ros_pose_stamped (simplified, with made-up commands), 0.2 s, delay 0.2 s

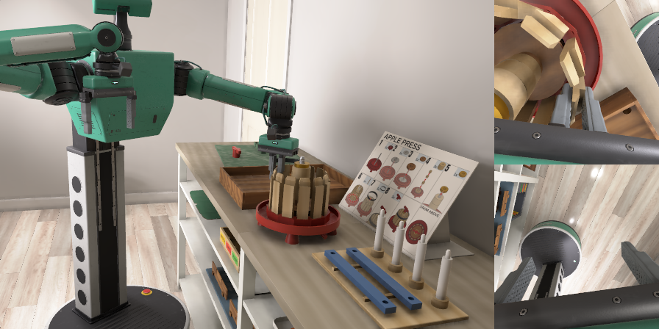R 462 -329 321, 0 0 -100, 0 -100 0, 110. L 655 113 150, 0 -1 -100, -98 -19 1, 13. Base. Camera 1413 -971 530, -61 75 -26, 77 64 5
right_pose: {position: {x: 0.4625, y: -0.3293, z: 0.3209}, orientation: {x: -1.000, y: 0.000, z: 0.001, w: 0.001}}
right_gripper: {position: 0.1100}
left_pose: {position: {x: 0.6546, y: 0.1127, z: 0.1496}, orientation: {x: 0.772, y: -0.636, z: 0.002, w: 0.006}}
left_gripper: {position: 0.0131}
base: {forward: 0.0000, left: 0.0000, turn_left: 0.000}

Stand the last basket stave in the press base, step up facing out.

right_pose: {position: {x: 0.4628, y: -0.3291, z: 0.3209}, orientation: {x: -1.000, y: 0.000, z: 0.001, w: 0.001}}
left_pose: {position: {x: 0.6549, y: 0.1131, z: 0.1497}, orientation: {x: 0.772, y: -0.635, z: 0.001, w: 0.008}}
left_gripper: {position: 0.0401}
base: {forward: 0.0001, left: 0.0000, turn_left: 0.000}
